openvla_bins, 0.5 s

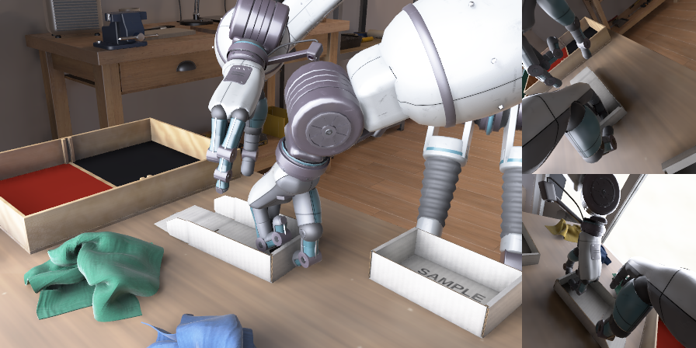R -38 -3 794, -7 96 27, -34 23 -91, 51, tips 22 11 153, 22 109 155, 9 54 93. L 43 128 735, 14 97 20, 64 7 -77, 0, tips 25 -44 133, 28 -69 134, 8 -56 78. Camera 401, 0 -93 -38

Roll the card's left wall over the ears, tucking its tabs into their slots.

144 128 134 110 64 106 73 130 135 118 130 120 118 128 128 128 150 133 117 128 128 128 0 128 128 128 128 128 128 128 128 128
